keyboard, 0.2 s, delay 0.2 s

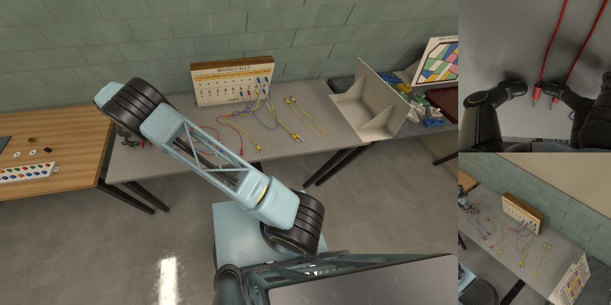R -503 777 547, 9 99 -4, 92 -7 39, 25, tips 0 -24 157, 30 124 157, 0 24 160, -30 125 157. Base. Camera 781, 0 85 53, 100 0 0

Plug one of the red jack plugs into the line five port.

> f2 x11 thumb 0 2 0 middle 0 -3 0
